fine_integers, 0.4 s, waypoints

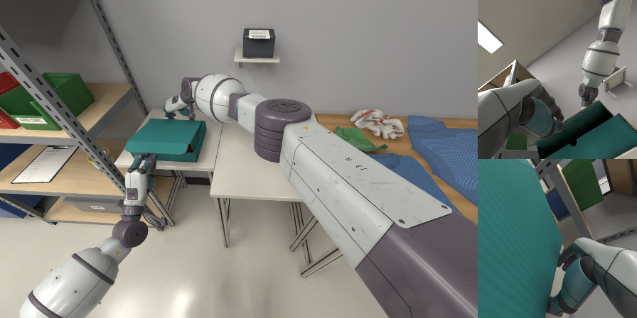R 970 289 58, 45 1 -89, 12 99 7, 76, tips 21 9 153, 30 106 155, 6 106 155. L 653 322 94, 100 -4 -8, -8 2 -100, 0, tips 21 -48 153, 30 -65 155, 6 -64 155. Base. Head 0 48. Camera 217 0 584, 67 0 -74, 0 -100 0
97021,28896,5768,1767,26720,532,7643,2117,924,15343,3017,10627,15497,581,10589,15452,65300,32189,9396,-12351,13032,-11868,0,2137,-4831,15330,2988,-6490,15504,575,-6438,15462,0,0,0,5,8389

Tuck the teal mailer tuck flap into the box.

97027,28912,5738,1751,26717,521,7627,2134,935,15346,3068,10596,15426,583,10596,15446,65501,32190,9687,-12354,13034,-11866,0,2338,-6276,14804,2914,-5404,15076,573,-5904,15168,0,-5,0,3,8388
